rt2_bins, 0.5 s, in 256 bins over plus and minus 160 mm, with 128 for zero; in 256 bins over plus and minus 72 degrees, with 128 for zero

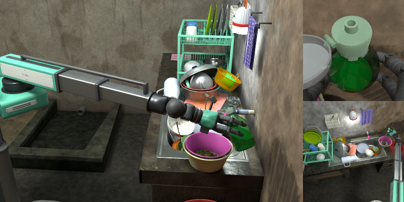R 512 -1007 209, 66 -67 -33, -45 -71 54, 68, tips 18 -43 146, 18 42 146, -18 41 146, -18 -42 146. Camera -441 -1666 883, 57 69 -44, 77 -64 -1

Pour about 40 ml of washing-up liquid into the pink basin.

0 119 124 128 93 168 141 147 128 128 128 128 128 128 128 128 128 128 128 128
